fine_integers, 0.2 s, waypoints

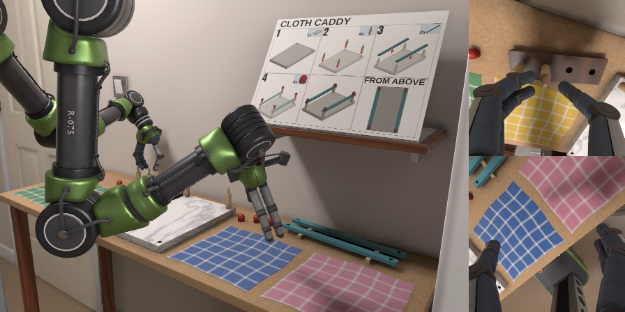R 359 -370 172, 34 -6 -94, -61 -77 -17, 126, tips 0 -75 146, 12 74 147, -12 74 147. L 647 288 104, 0 0 -100, 17 -99 0, 31, tips 0 24 146, 12 -23 147, -12 -23 146. Base. Camera -331 -792 501, 79 56 -24, 58 -81 1
35938,-37017,17238,-28558,10353,-5279,12610,0,-7485,14559,1152,7365,14673,-1151,7365,14673,64675,28808,10431,31292,2613,32,3070,0,2448,14560,1152,-2325,14657,-1152,-2339,14611,0,0,0

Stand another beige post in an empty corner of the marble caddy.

35941,-37027,17227,-28554,10354,-5280,12610,0,-7483,14560,1151,7360,14675,-1151,7360,14675,64668,28906,8215,31323,2625,64,3066,0,2455,14556,1151,-2315,14656,-1151,-2350,14605,2,-2,4
